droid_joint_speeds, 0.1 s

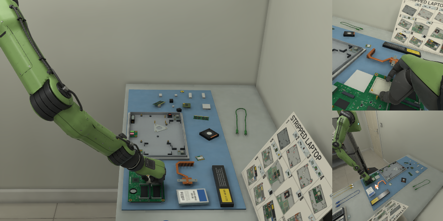R joints -32 50 61 -1 105, 247 -599 33, 33 18 -93, 50 -86 1, 16, tips 16 25 124, 16 69 125, 6 43 74, -10 40 65. Torso joints 878. Base. Camera -797 -1146 978, 78 38 -49, 46 -89 4

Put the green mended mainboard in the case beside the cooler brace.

[-0.03, 0.03, 0.04, -0.02, 0.04, 0.99, 0.001, 0.024, -0.005, 0.008, -0.022, -0.007, 0.000, 0.000, 0.000, 0.000, 0.000, 0.000, 0.000, 0.000, 0.000, 0.00]
